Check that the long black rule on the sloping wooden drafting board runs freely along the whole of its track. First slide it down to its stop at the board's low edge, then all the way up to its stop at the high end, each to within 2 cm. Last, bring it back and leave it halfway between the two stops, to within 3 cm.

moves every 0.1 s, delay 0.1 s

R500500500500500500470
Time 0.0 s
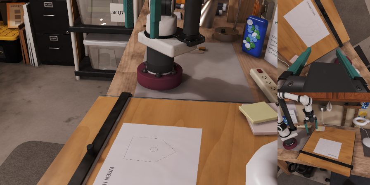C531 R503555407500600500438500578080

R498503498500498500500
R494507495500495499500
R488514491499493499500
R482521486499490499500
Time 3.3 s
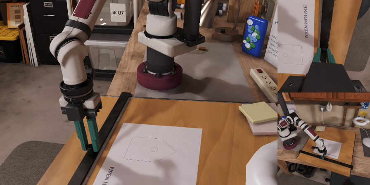C531 R473619382509600497404510525018

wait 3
R497500501
R492501502
R484502504
R475502506
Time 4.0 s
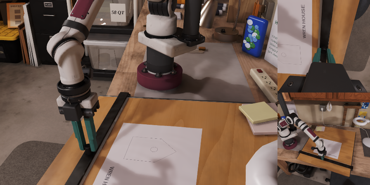C531 R471619382510600497404510525018

R474503506
R480502505
R488501503500500501500
hold
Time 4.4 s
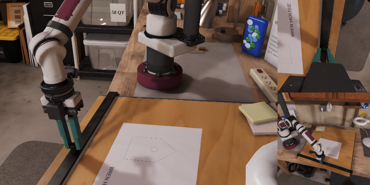C531 R461620385510599497404510524018

hold
R499500500
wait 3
R499500500
R497500501
R495500501
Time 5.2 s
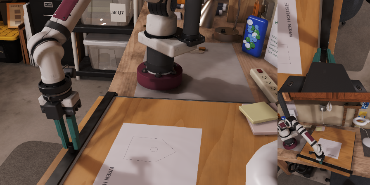C531 R460620385510599497404510524018

R495501501
R495500501
R495500501
R495500501
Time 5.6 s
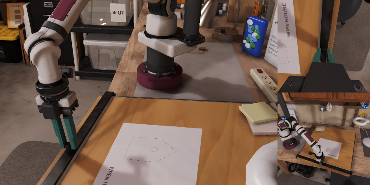C531 R459620385510600497404510524018

R495500501
R500500500500500500500
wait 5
R501500500
R506499499500500501500
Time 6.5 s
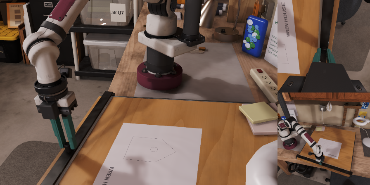C531 R458620385510599497404510524018

R514499497
R524498494
R533497492
R542496489
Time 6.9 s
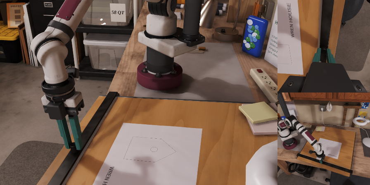C531 R464620384509600497404509525018

R549496488
R552495487
R552496486
R552496486
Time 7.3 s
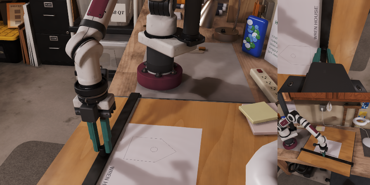C531 R480618380508600497404509525018

R552496486499500499500
R552496486
R552496486
R552496486499499500500
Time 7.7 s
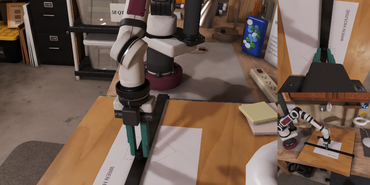C531 R505616374508600498404509525018

R552496486
R552496486499499499500
R550496487499499498500
R543496488
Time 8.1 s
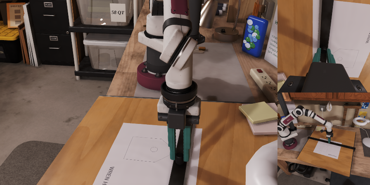C531 R527614368508600497404508525018

R534497491
R524498493499499499500
R515499495
R507500497499499499500
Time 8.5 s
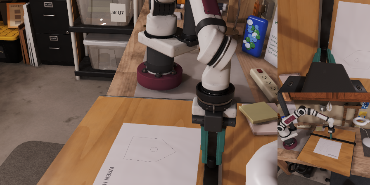C531 R542612365509600497403509525018

hold
R500500499
hold
R500500499
R502500498
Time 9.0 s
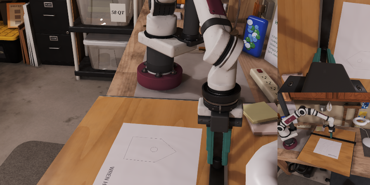C531 R544612364509600497403510524018

R504500498
R504500498
R504500498
R504500498
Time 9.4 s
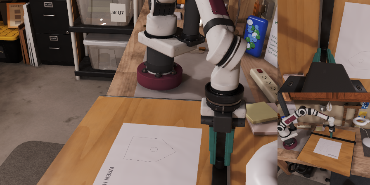C531 R545612364509600497403510524018

R505500498
R500500499
hold
hold
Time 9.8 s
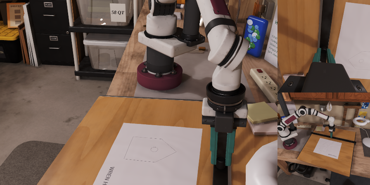C531 R545612364509600497403509524018

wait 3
R497500500
R493501501
R486501503
R479502504
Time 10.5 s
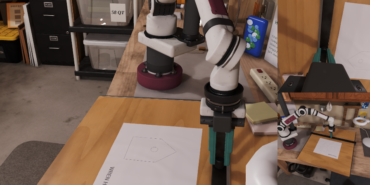C531 R544612364509600496403510524018

R471503506
R463504508
R458505510
R456505510
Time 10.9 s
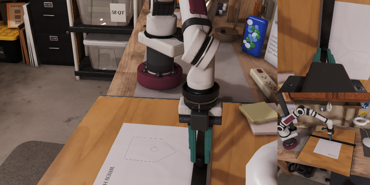C531 R535613366510599496403511523018

R456505511
R457505511
R461504510
R467504509
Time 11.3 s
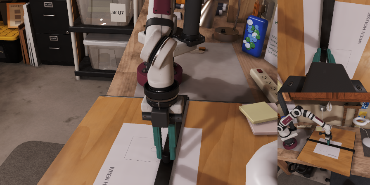C531 R515615371510599496403511523018

R475503507
R483502505
R490502503501500501500
R494501502
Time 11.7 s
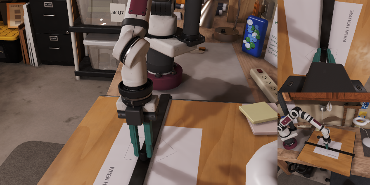C531 R504616374510599496403511523018

R496501502501500502532
R497501502
R499501501501500501500
R500500500
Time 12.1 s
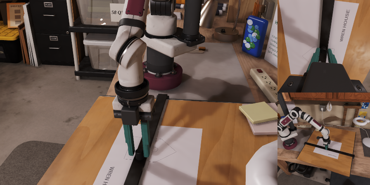C531 R502616375508600497403509523032

hold
hold
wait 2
R499495500501500500530
R499488500
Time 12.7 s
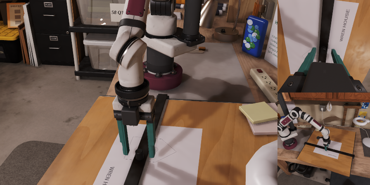C531 R502616375508600497403509523050

R498480500
R498472500
R497465501
R496462501500500500500
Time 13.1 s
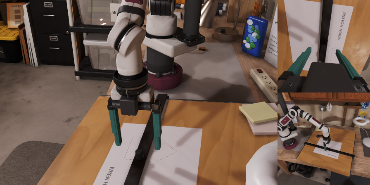C531 R501608375508600498403508523080

R497464500
R497469500
R498477501
R499485501
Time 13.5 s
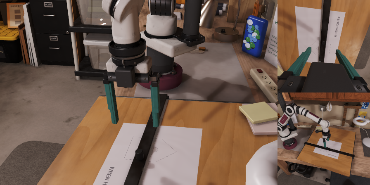C531 R499593375508600497403508523080

R499493500
R500498500
hold
hold
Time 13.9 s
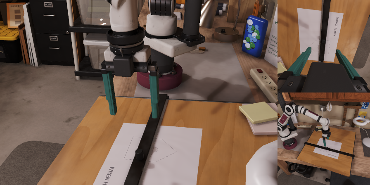C531 R499589375508600498403508523080

hold
hold
hold
hold
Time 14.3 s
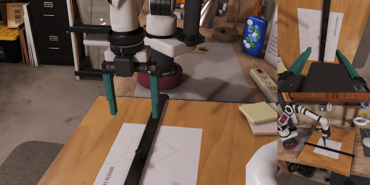C531 R499589375508600498403508523080

hold
hold
hold
hold
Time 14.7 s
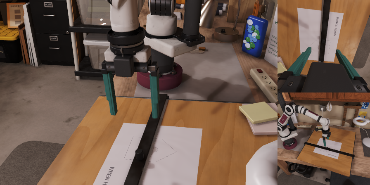C531 R499589375508600498403508523080

done
